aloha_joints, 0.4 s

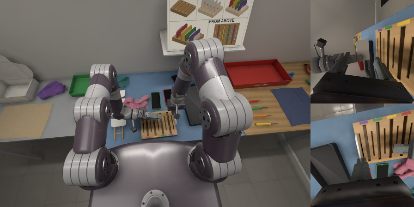R joints -10 31 34 107 1 8 6, 371 -135 923, 0 0 -100, -7 100 0, 3. L joints -2 75 8 109 -89 -75 62, 337 -36 933, -7 -97 -25, 27 22 -94, 72. Torso joints 814. Base. Head -3 60. Camera 10 -3 1672, 49 -3 -87, -5 -100 0
[-0.032, 1.312, 0.144, 1.904, -1.554, -1.316, 1.083, 0.76, -0.173, 0.538, 0.591, 1.869, 0.009, 0.141, 0.097, 0.03, 0.814, 0.000, 0.000, 0.000, -0.051, 1.051]

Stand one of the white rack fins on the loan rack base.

[0.040, 1.201, 0.132, 1.948, -1.683, -1.089, 0.978, 0.76, -0.180, 0.634, 0.625, 1.805, 0.018, 0.071, 0.094, 0.00, 0.814, 0.000, 0.000, 0.000, -0.053, 1.048]
